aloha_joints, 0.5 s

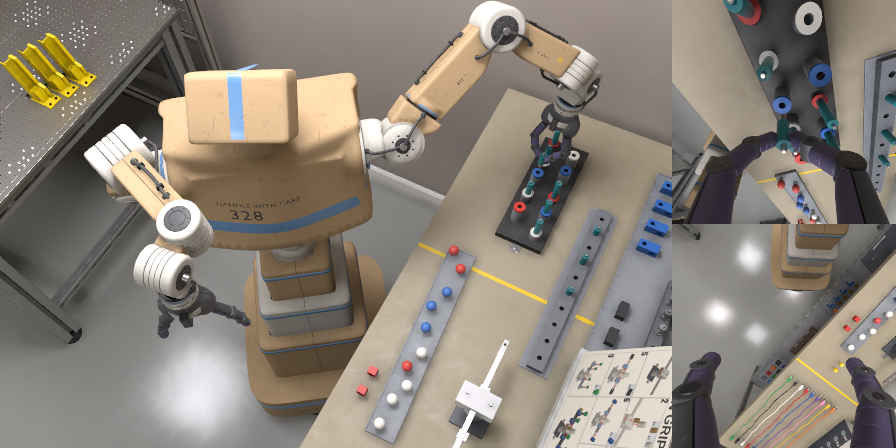R joints 157 -11 -146 67 -64 85 60, 387 -130 1257, 0 0 -100, 0 100 0, 126, tips 0 -74 146, 0 74 147. L joints 40 138 -98 90 -41 50 -87, -39 649 990, 16 -21 -96, 80 60 1, 8, tips 0 12 145, 0 -13 145. Torso joints 517. Base. Camera 851 146 2365, -50 -1 -87, 12 99 -8
[0.704, 2.409, -1.712, 1.576, -0.717, 0.873, -1.523, 0.07, 0.000, 0.012, 0.145, 0.000, -0.013, 0.145, 2.739, -0.185, -2.554, 1.164, -1.125, 1.477, 1.054, 1.00, 0.000, -0.074, 0.146, 0.000, 0.074, 0.147, 0.517, 0.000, 0.000, 0.000]

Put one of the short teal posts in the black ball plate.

[0.744, 2.367, -1.768, 1.569, -0.688, 0.826, -1.533, 0.00, 0.000, -0.006, 0.136, 0.000, 0.015, 0.130, 2.740, -0.184, -2.554, 1.165, -1.126, 1.475, 1.054, 1.00, 0.000, -0.074, 0.146, 0.000, 0.074, 0.147, 0.517, 0.000, 0.000, 0.000]
